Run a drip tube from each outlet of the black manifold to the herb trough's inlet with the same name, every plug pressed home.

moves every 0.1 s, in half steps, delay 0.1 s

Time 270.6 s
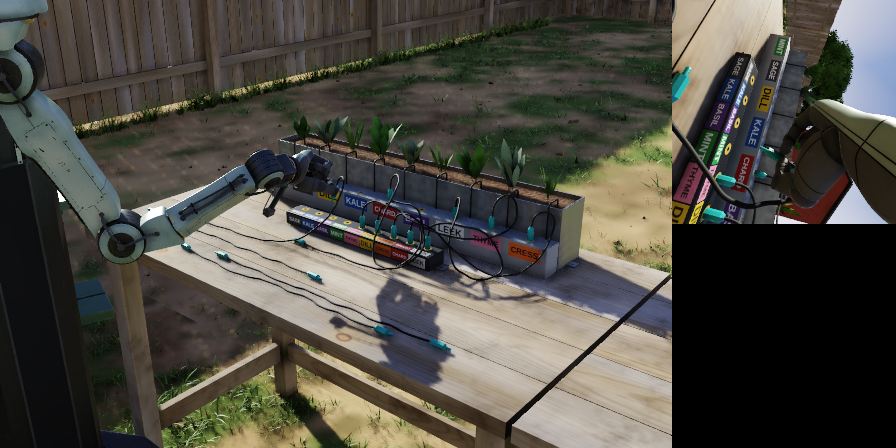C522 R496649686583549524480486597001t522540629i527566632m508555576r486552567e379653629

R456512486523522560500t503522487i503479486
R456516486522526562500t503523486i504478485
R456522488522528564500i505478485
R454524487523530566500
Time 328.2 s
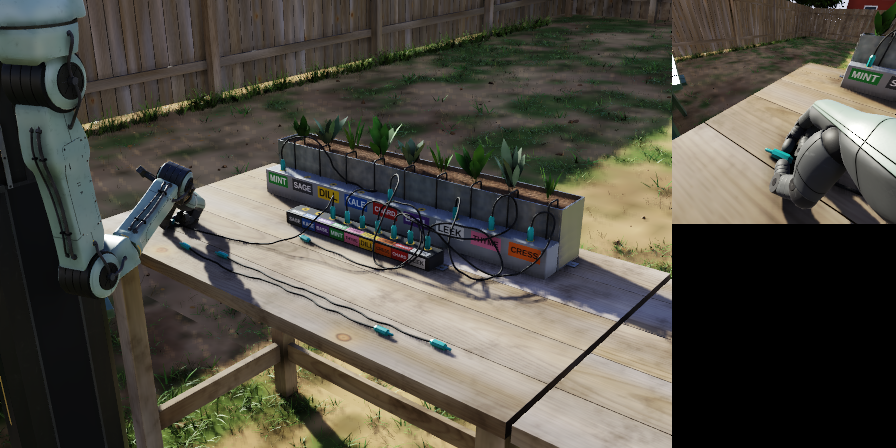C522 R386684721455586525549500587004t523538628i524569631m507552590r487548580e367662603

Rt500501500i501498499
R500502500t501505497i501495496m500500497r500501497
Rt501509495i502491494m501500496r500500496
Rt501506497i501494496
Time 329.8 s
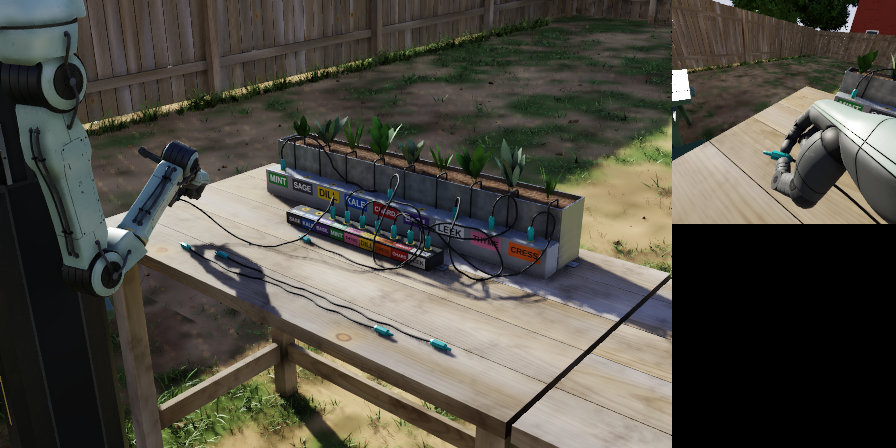C522 R393663717458585532542486590001t522540628i526566631m508554576r487552568e369661604

R567412463521484480500t502517491i502483489
R577422462522488476500t503519490i503482488
R584430460521490473500t503521488i503480486
R589434457518492470500
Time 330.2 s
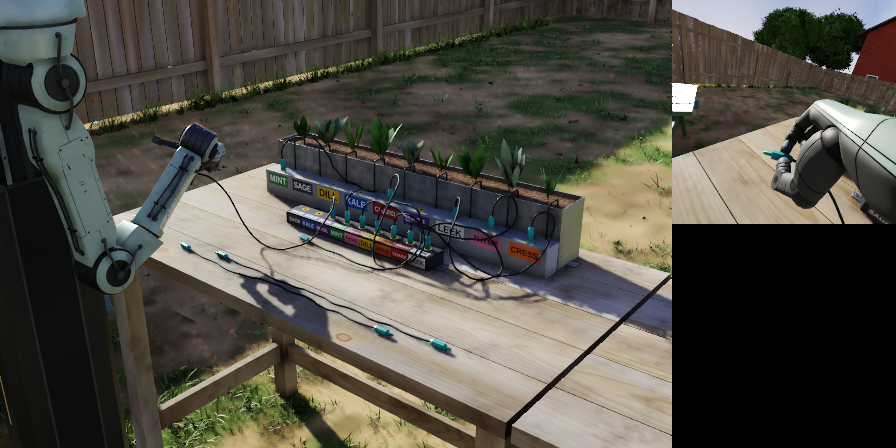C522 R409645709469585543528465589000t522540628i525566631m508554576r487552568e374661607

R592438456517494468500t504521489
R592442456515496465500
R592444456514498463500
R594446457511500459500
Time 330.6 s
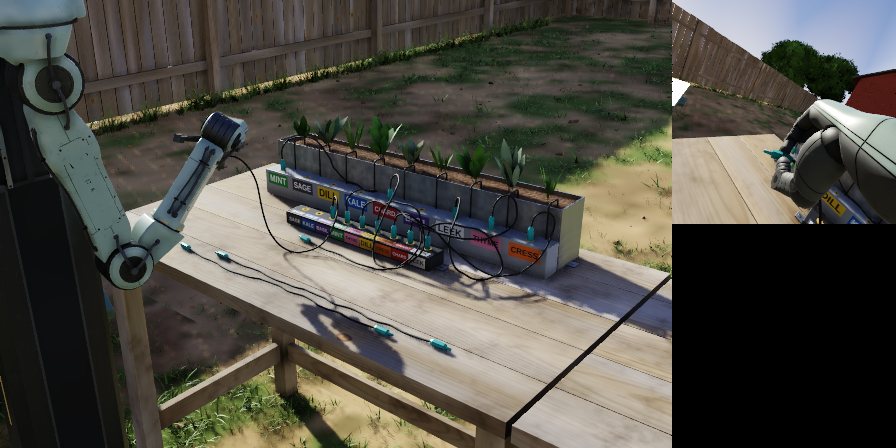C522 R430631699489584553513448584000t523541628i525566631m508554576r487552568e384659609

R594448457508504456500
R594452457506506454500
R596456457506506454500
R598462458503506457500
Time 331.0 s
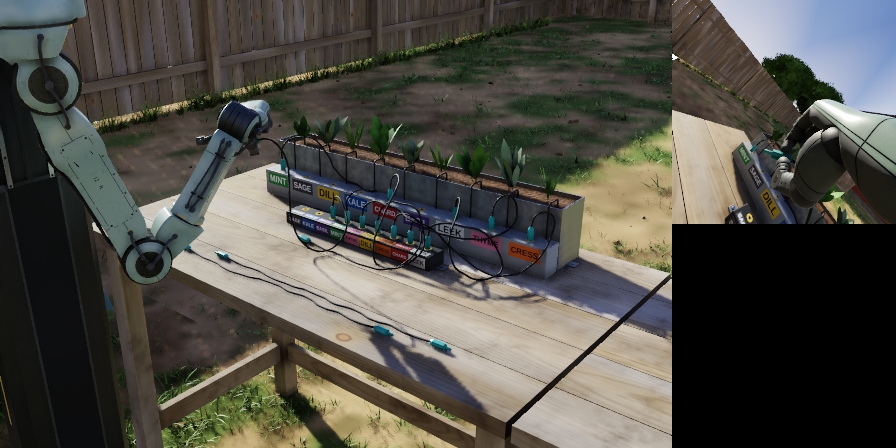C522 R452619690519579559496441581000t523541628i525566631m508554576r487552568e395656609

R599468458500506460500t503518490i504482488
R601472459498508461500t503517491i503483489r500500499
R605478460496510461500t502515492i503485490m500500499
R605484462495510463500t503517492i504484490
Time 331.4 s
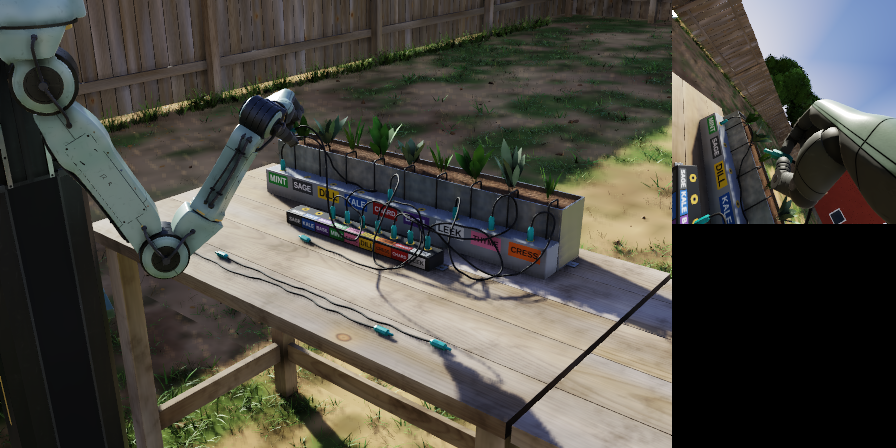C522 R476612680545569557481444581000t523541628i525566631m508554576r487552567e405652608

R605490467493508464500t503519490i504482488
R607504473490508467500t503521489i504480487
R608518484488508473500m500500501
R609532493486506477500
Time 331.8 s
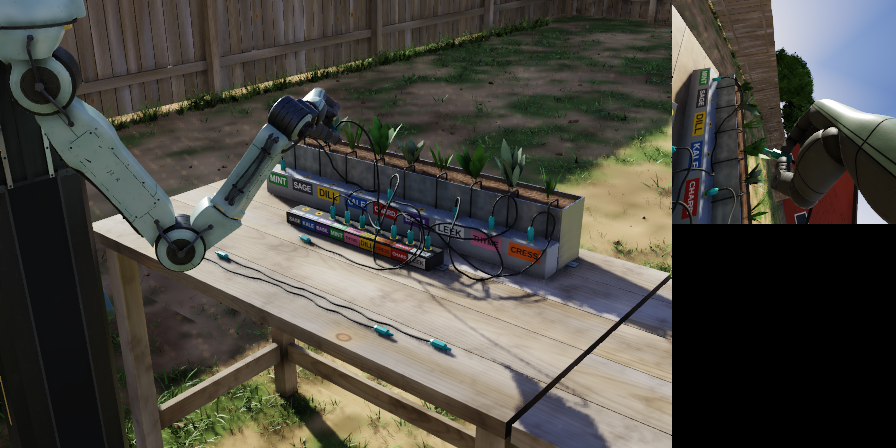C522 R501610673564558550473456585000t523541628i525566631m508554575r487552567e415648606

R609540499484506478500
R606546504483506480500
R599554513481504481500
R588566526478500483500
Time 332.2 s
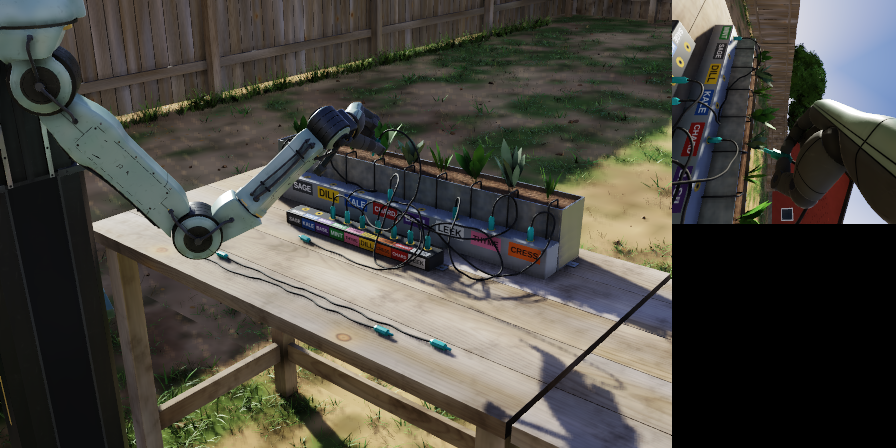C522 R526619673574552542470471591000t523541628i525566631m508554576r487552567e424642607

R578574538478498484500
R568574543479496487500
R559568540483496488500
R548554532490498493500
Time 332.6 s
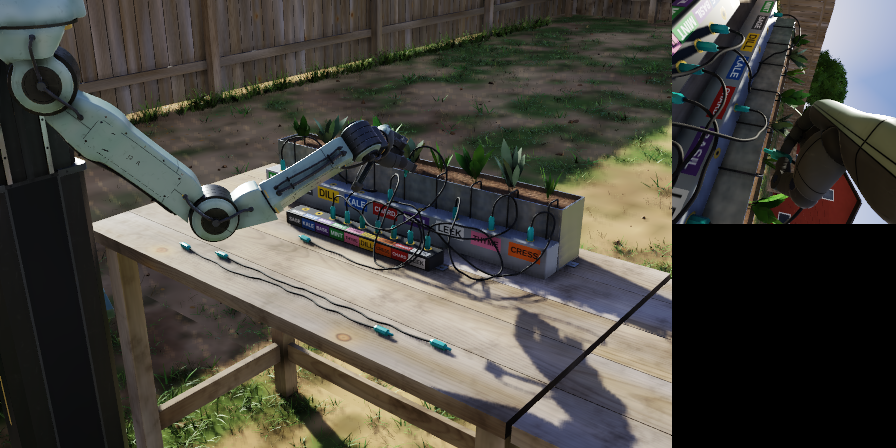C522 R544635680579550535465489593000t523541628i525566631m508554576r487552567e432634612

R537540522494500498500
R522526516
R511516510
R504506506t503518490i504482488
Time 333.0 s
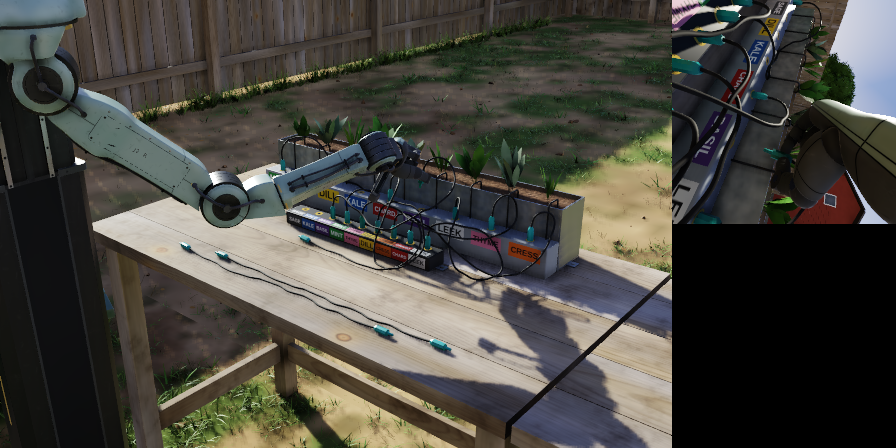C522 R552642684580549534464494593000t523541628i525566631m508554576r487552567e437628615

Rt503514493i503486491m500500499
Rt502510495i502490494m500501498r500501499
Rt502509496
Rt501509496m500500501r499500500
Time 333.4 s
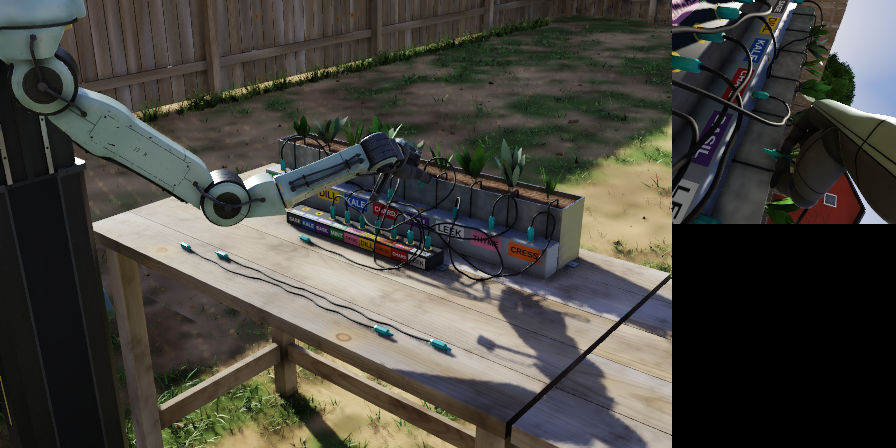C522 R552643685580549534465494593001t523540628i525566631m508555574r487553566e438627616

Rm500499501r500499501
R497510501500500494500
R497526503500500485500
R497538503501500484500t501511495
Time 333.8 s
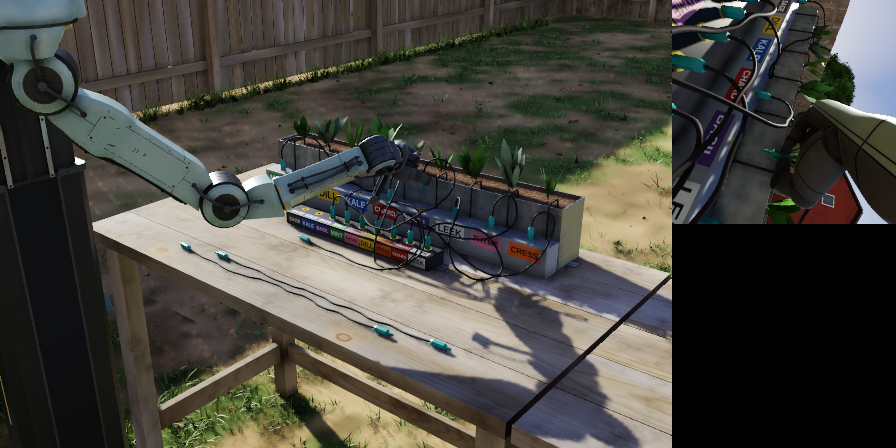C522 R552645685582547534464495593001t523540628i525566631m508554575r486552567e437628616

R498542499501500484500t501509496
R498538499500500487500t500511496i502489494
R498530499
R500518500t501512495i503488493
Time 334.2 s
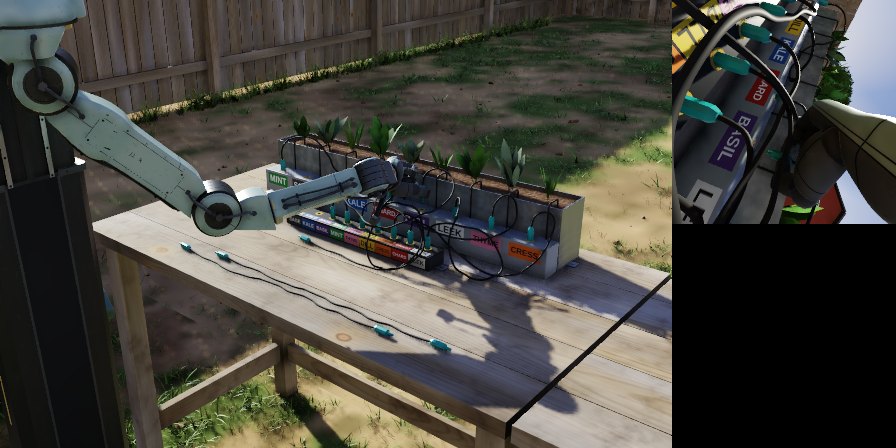C522 R551653685586538534464498593000t523540629i525566631m508554575r487552567e433633615

Rt501511495i502488494
R500500500
hold
Rt502512495
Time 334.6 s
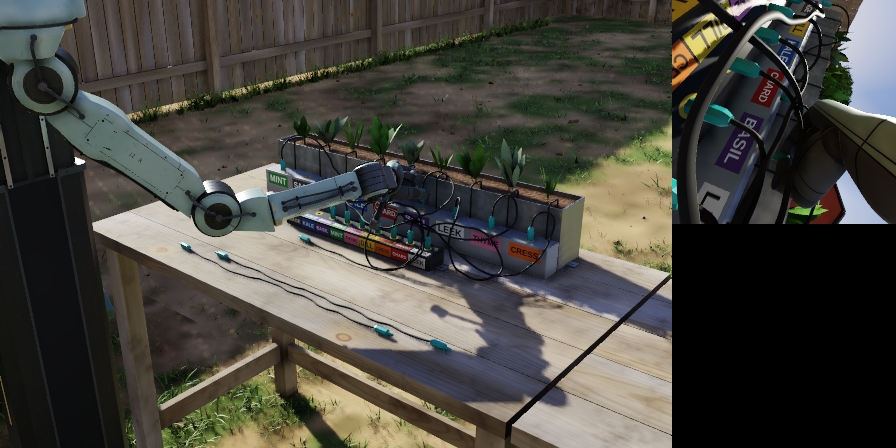C522 R552654685586538534464498593000t522540629i525566632m508554575r487552567e433633615

hold
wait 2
R500504500
R500508500
R500510500
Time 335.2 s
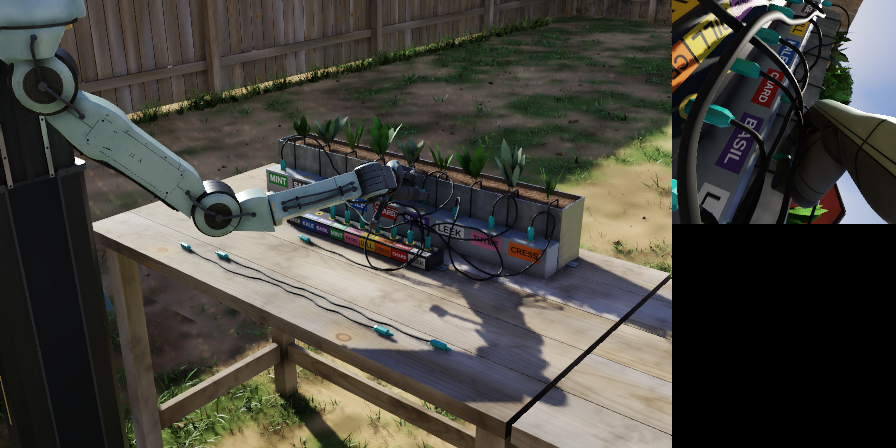C522 R552655685586538534464498593000t522540629i525566632m508554575r487552567e433633615

R500510500
R498510499
R498510499
Rt502513494i503487492
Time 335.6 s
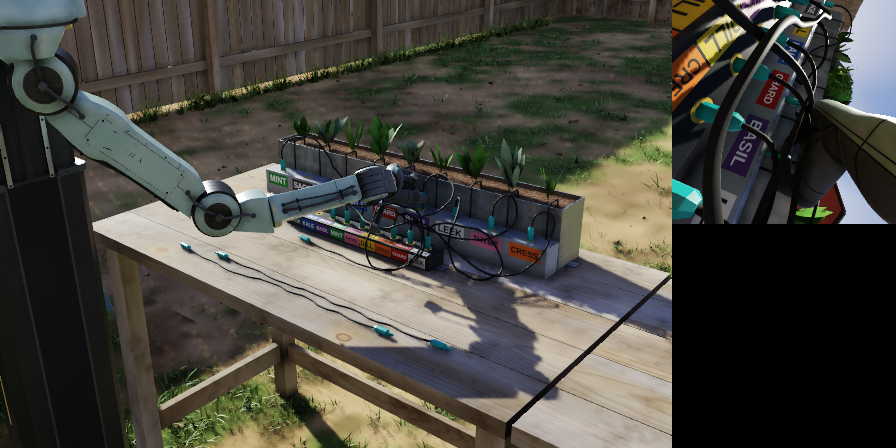C522 R552657685586538534464498593000t522540629i525566632m508554575r487552567e433633615

Rt502515493i503485491
Rt503517491i504483489
Rt503519490i504481487
Rt503521489i504479486
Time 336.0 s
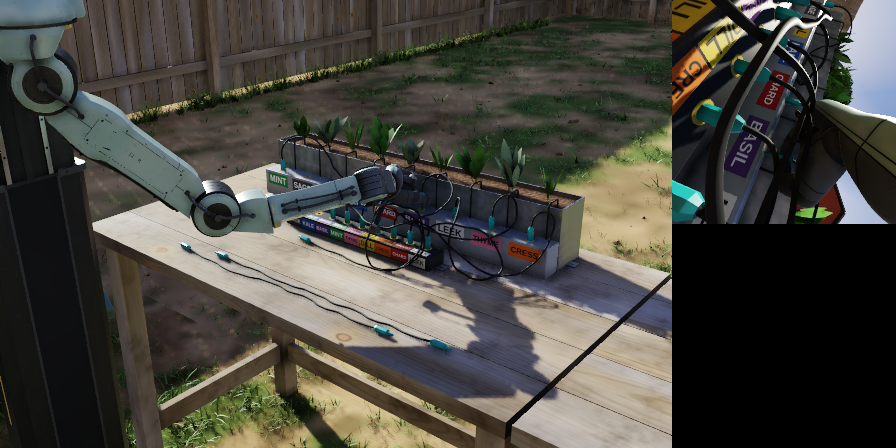C522 R551657685586538534464498593000t521541629i525566632m508554575r487552567e433633615

Rt504523487i505478484
R502496501
R501486498
R499488497496500507500t504522489i505479486
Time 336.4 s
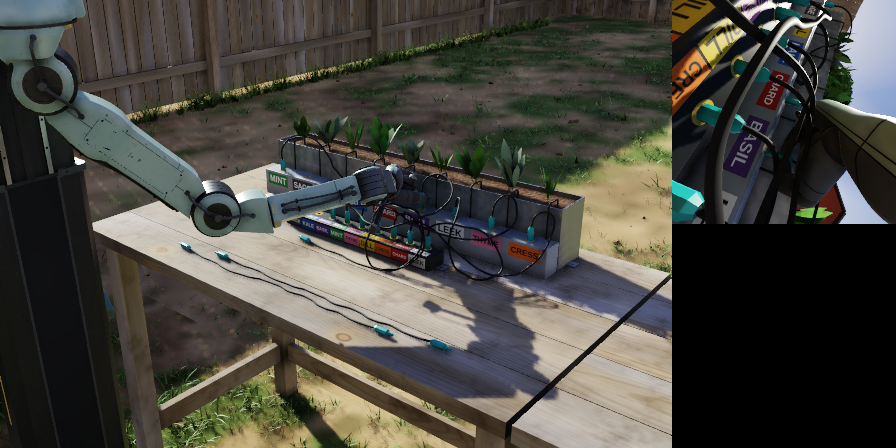C522 R551657685586538534464498593000t521541629i525566632m508554575r487552567e433633615

R496500499491500514500t503517491i504482489r500501499
R497506501493500510500t502513494i503486492m500501499
R498512499t502512495i503487493
R500510500
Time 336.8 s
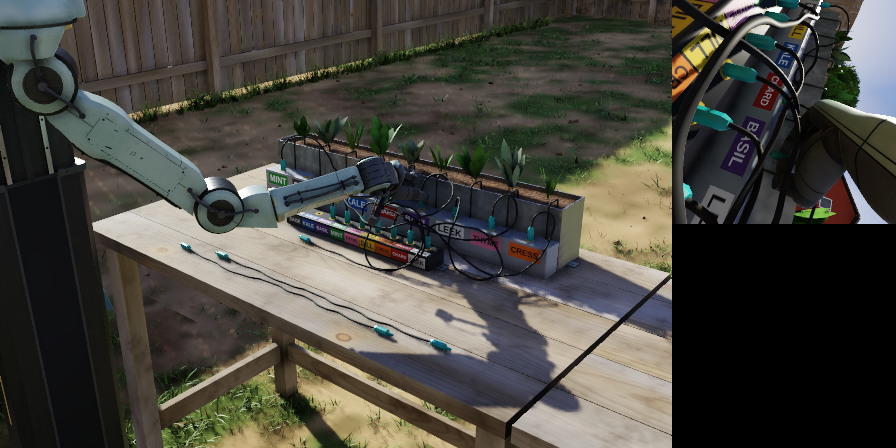C522 R551656685583545532464500593000t522541629i525566632m508554575r486553566e434631616

R501512498t502513494i501486492m500499501r500499501
Rt504516492i497485491
Rt505519490i497484489
Rt506521489i501481487
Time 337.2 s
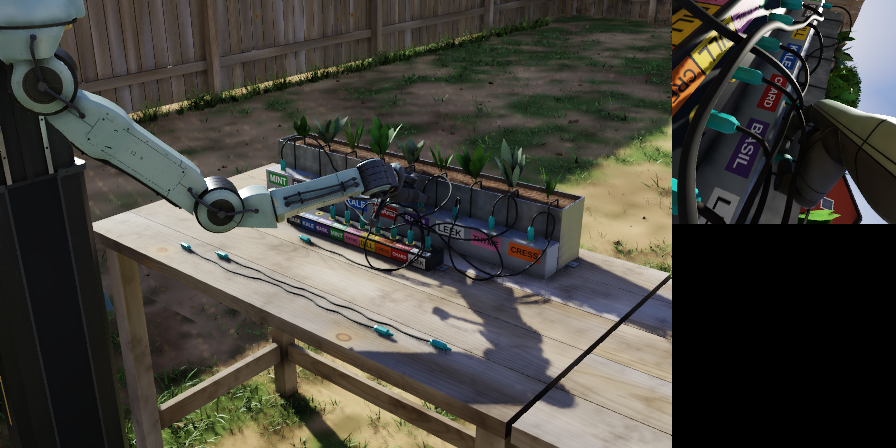C522 R551658685583545532464500593000t519540630i530564632m508554575r487552567e434631616

Rt506522488i504479485
Rt506524486i504477483
Ri505477483
hold
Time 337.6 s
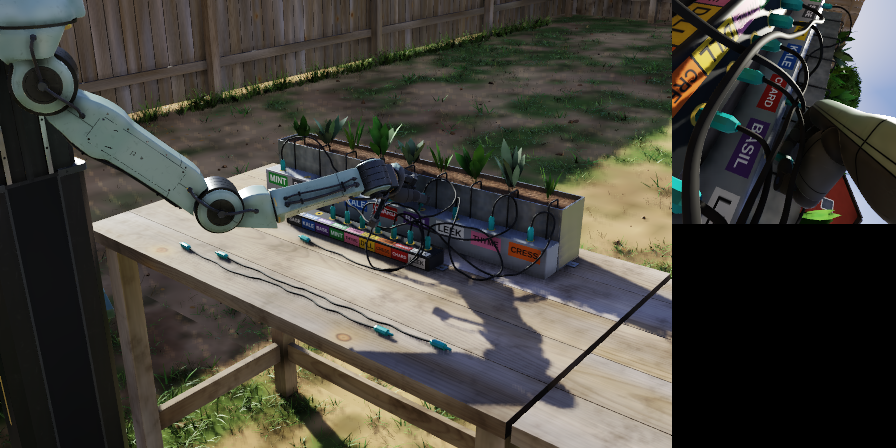C522 R551658685583546532464500593000t519541629i525565633m508554575r487552567e434631616

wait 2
R499506502t507527484i506474480
Rt507528483i506474479
R499510502i506473479
R499514502
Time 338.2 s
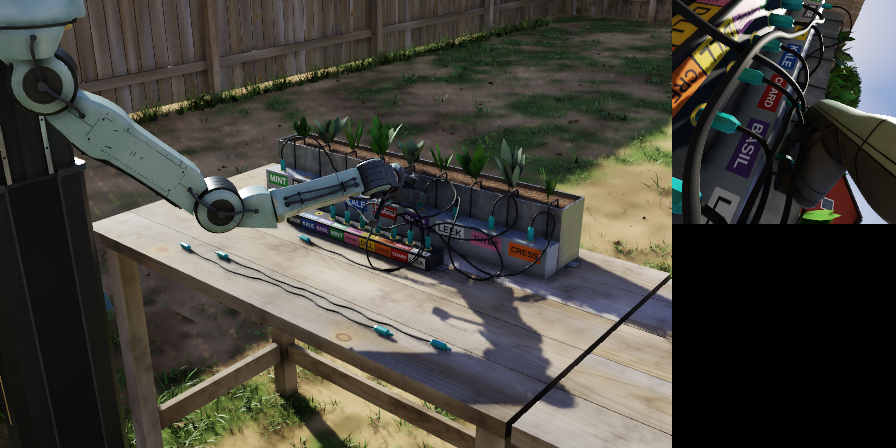C522 R551658685583545532464500593000t519541629i525565633m508554575r487552567e434631616

hold
hold
R500498500
R500480500
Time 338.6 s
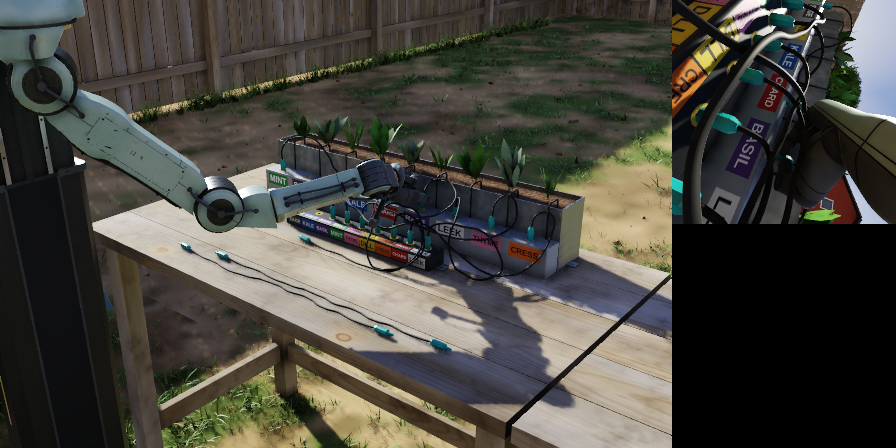C522 R551658685583545532464500593000t519541629i525565633m508554575r487552567e434631616

R499458502
R499442502t506525486i505476482
R498442499t505521488i504480485m500501498r500501498
R501450498t504517492i503483489
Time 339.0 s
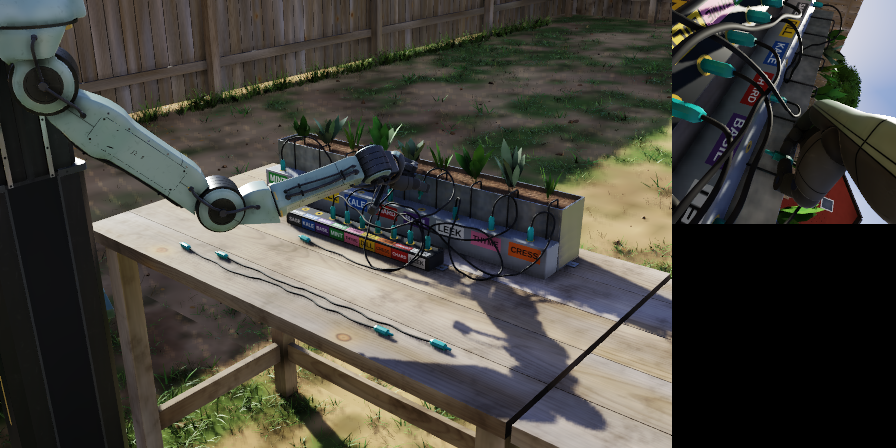C522 R551648685583546532464500593000t520541629i525565633m508554575r487552567e435631616

R503472499t504515493i503485490r500501499
R502490501m500500501r500500501
hold
hold
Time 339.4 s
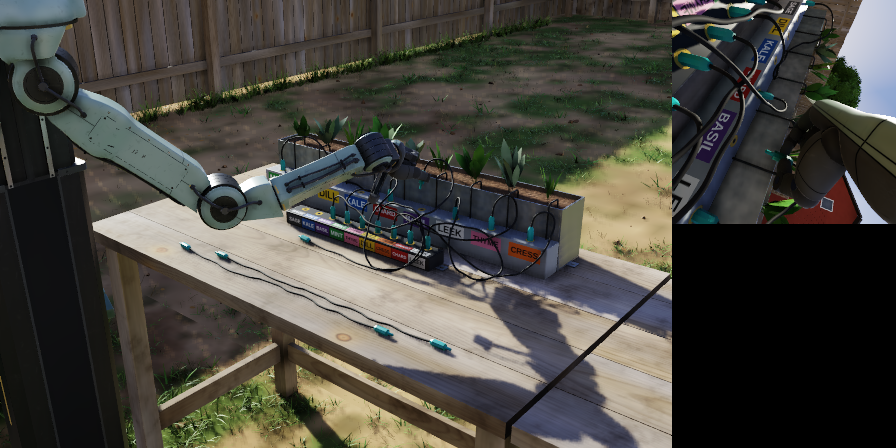C522 R551643685583546532464500593000t520541629i524565633m508555574r487553566e436630616

R498500499
R502510501505500497500
R505524504511500493500
R505538504513500492500
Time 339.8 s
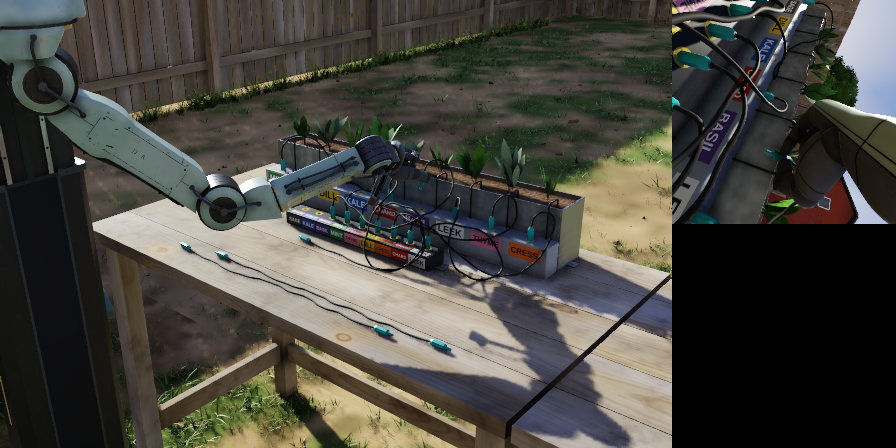C522 R551644685584543533464498593000t520541630i524565633m508555575r487553567e435630616

R502544501514500490500
R501542498509500492500
R499534497503500497500t504517492i504484489m500499501r500499501
R500518500
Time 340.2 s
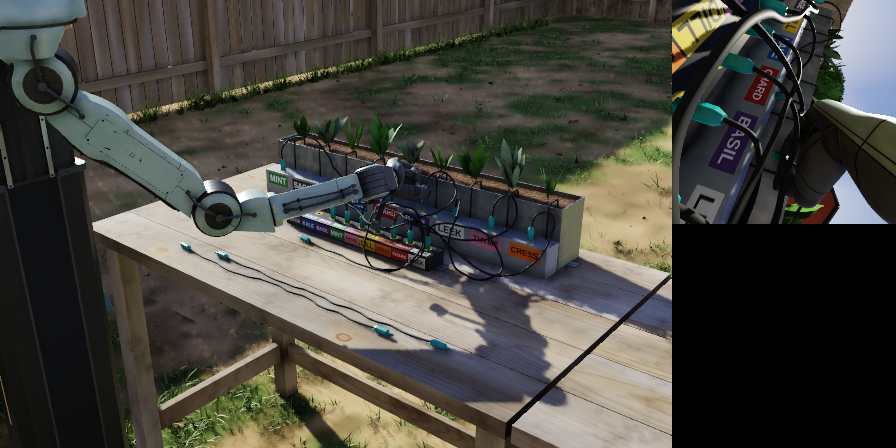C522 R552653685586536536464493593000t520541629i524565633m508555575r487553567e433633614

R500508500t504515493i504485490
hold
hold
R500502500
R500506500
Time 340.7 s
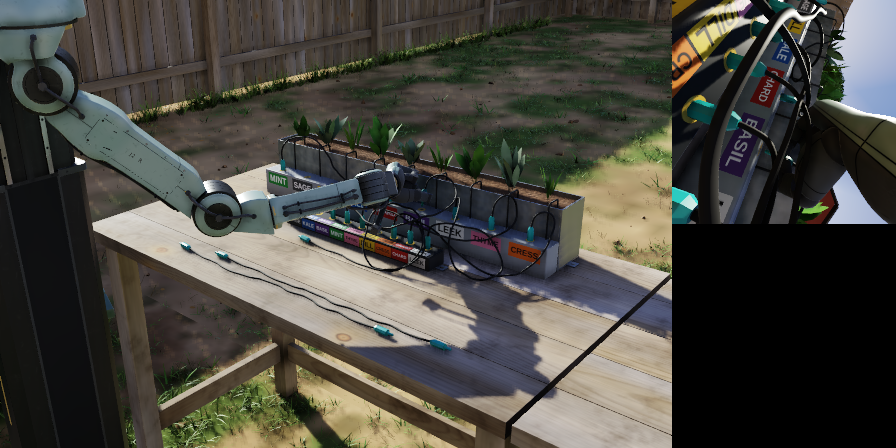C522 R552655685586536536464493593000t520541629i524565633m508554576r487552568e433633614

R500510500
R500512500
R500512500
R498510499
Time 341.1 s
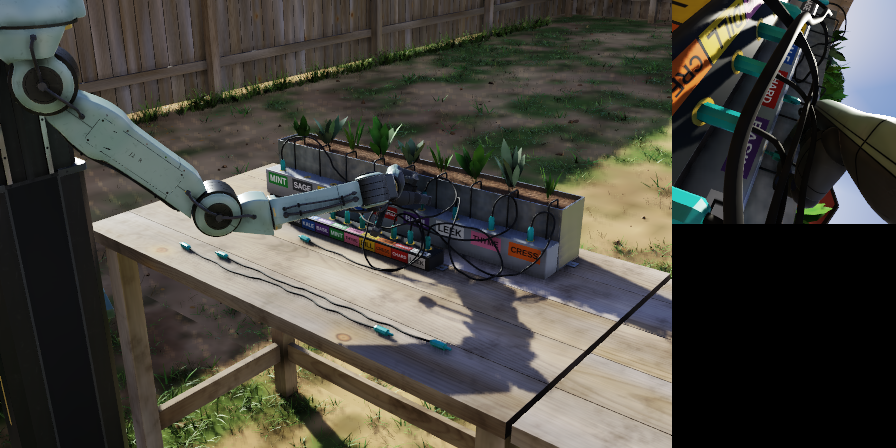C522 R552657685586536536464493593000t520541629i524565633m508554576r487552568e433633614

Rt504517492i504484489
hold
Rt504519490i504481487
Rt505522488i505479485
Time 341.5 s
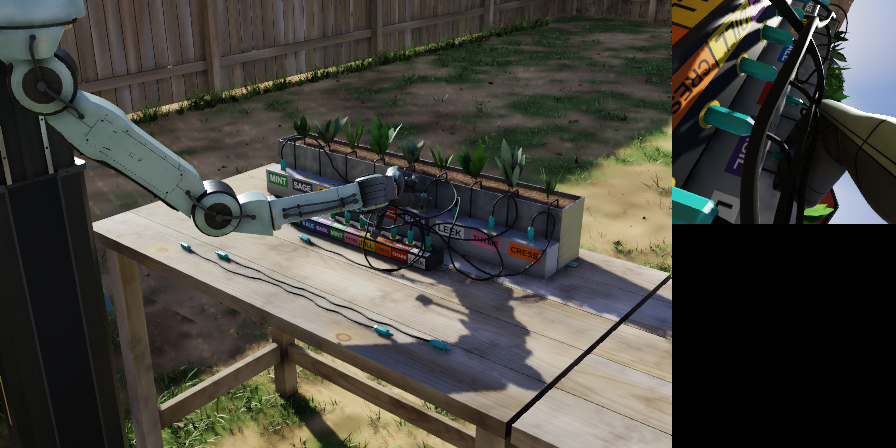C522 R552658685586536536464493593000t520541629i524565633m508554576r487552568e433633614

Rt505525486i505477482
R500508500t506526485i506475481
R500510500
R492510498497500510500
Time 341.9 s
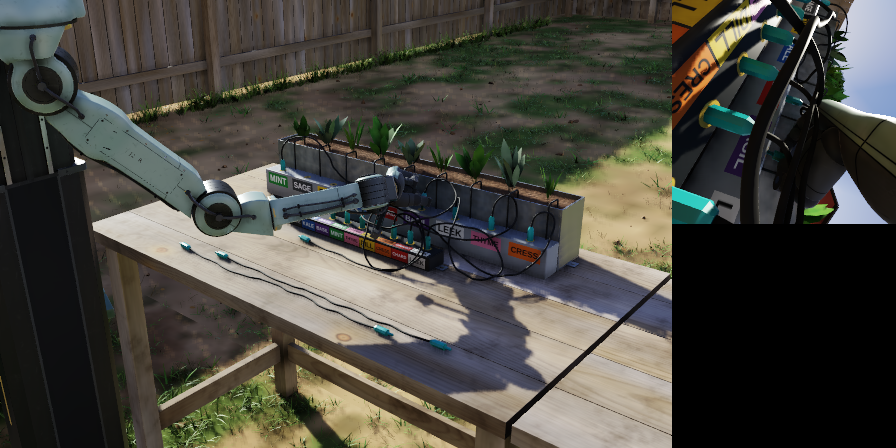C522 R552658685586536537464493593000t520541629i525565633m508554576r487552568e433632614

R489510494493500517500i506476482
R491510495494500513500t506525486
R492508498498500506500
hold
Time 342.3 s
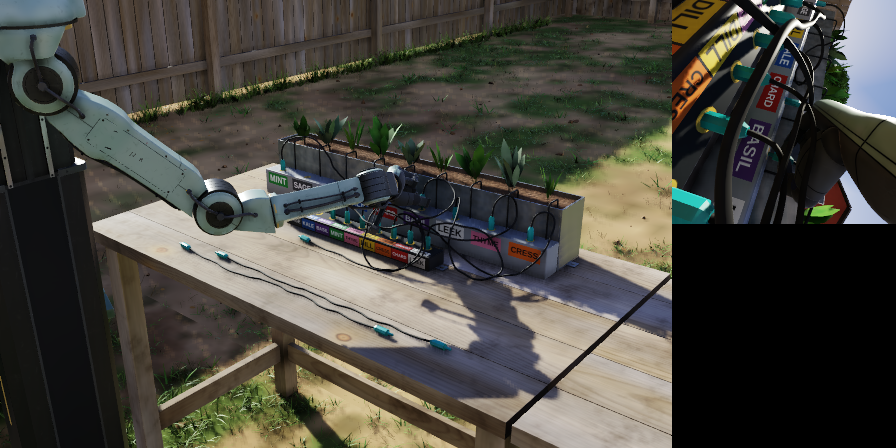C522 R551658685583542535464493593000t520541629i524566633m508554576r487552568e434632615

hold
hold
R496506499t506526484i506474479
R496510499t507528483i507473478
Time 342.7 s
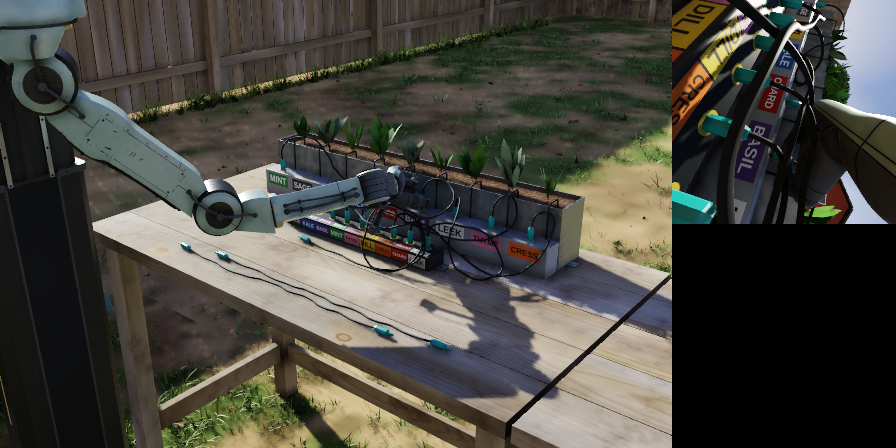C522 R551659685583543535464493593000t519541630i524566633m508554576r487552568e434632614

R496514499
R496520499t507528482
R496528499
R496538499
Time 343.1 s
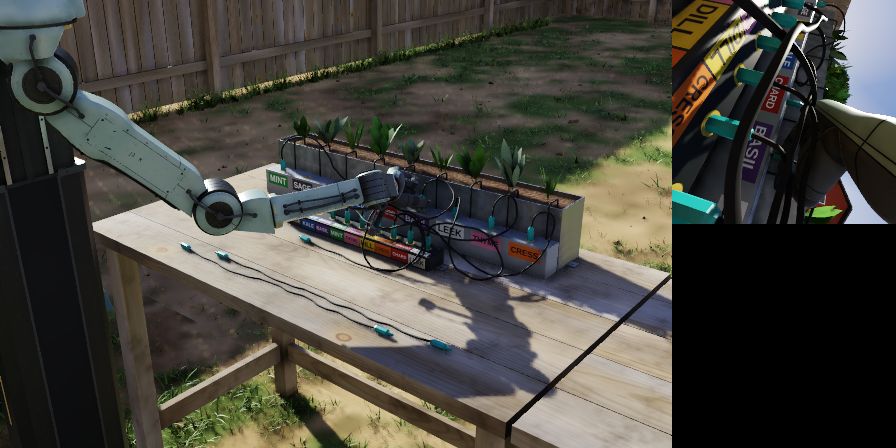C522 R551659685583543535464493593000t519541629i524566633m508554576r487552568e434632615

R496546499
R496548499i507472477
R496546499
R496546499
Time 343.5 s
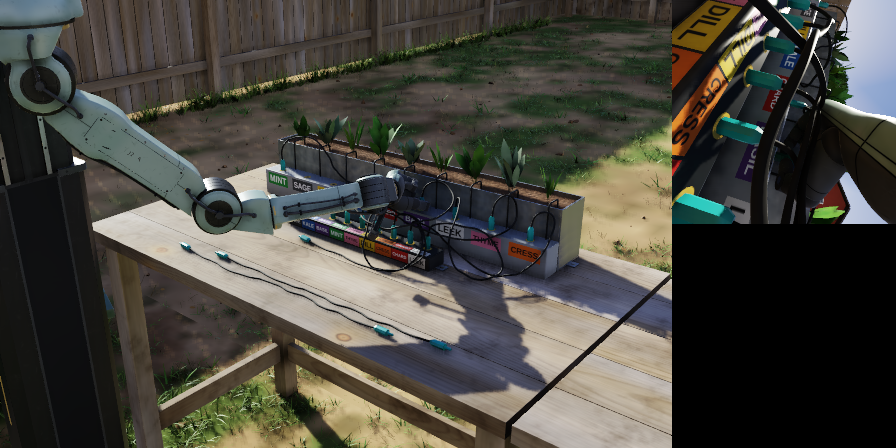C522 R551661685584542536464493593000t518542629i524566634m508554576r487552568e434631615

Rt509527483
hold
R496540501t509527484i507472479
R496522501t507518490i504482486m500500503r500499502
R496504501t506499498i500504495m500499507r500499506
R494502500t504486500i498520497m500499512r500497511
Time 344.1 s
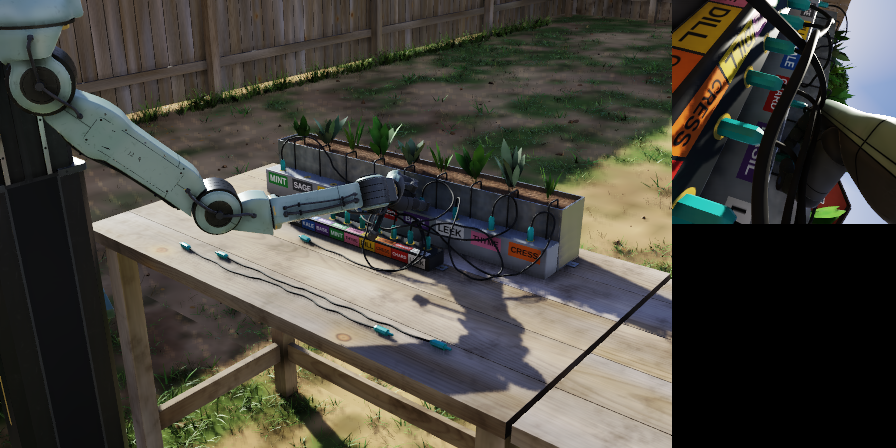C522 R551661685583543535464492593000t517542629i524566634m508554576r487551568e434632615

R492502499t504482500i497521497m500499510
R492496499t502482502i498520499r500499506
R490494497t502489500i499511499m500500503
R482494492t501494500i499507500
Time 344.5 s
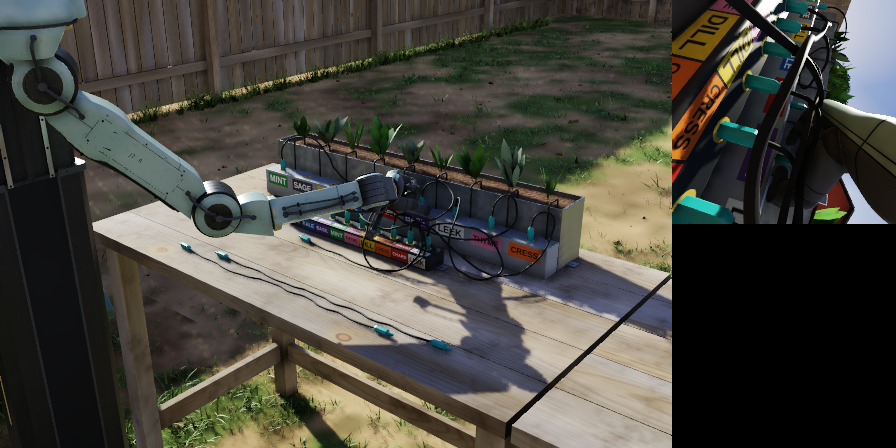C522 R550661684583544535464493593026t522525629i522588629m508552588r487548579e433633614

R470488488t500497499i499503500
R455474483502502501500t500500499i500500501
R444458478504504501500t499502500i500498501
R439450480510510509500t500504500i500497500
